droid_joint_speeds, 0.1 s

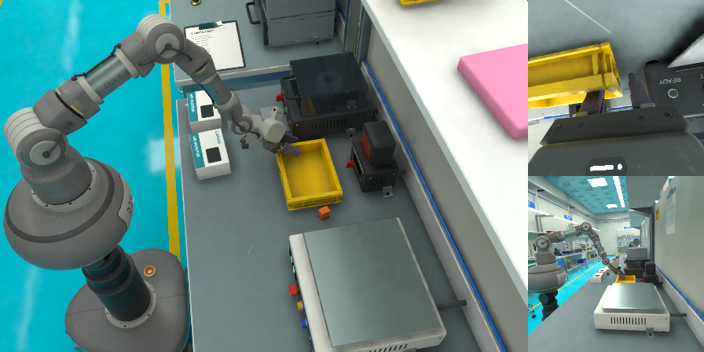R joints -27 66 -13 94 18 -24 7, 668 150 38, 73 0 -69, 0 100 0, 44. Torso joints 191. Camera 465 -820 1141, 6 62 -78, 99 -16 -5

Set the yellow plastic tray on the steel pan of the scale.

[0.00, 0.00, 0.00, 0.00, 0.00, 0.00, 0.00, 0.54, 0.000]
